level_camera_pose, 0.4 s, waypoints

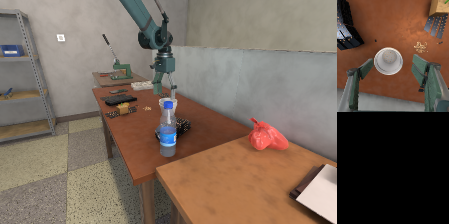R -19 283 956, 0 100 0, -66 0 75, 128. Camera 411, 0 38 92, 100 -1 0
R495571489500600500434500575128

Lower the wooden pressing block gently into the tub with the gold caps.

R474566491500600501434499575096
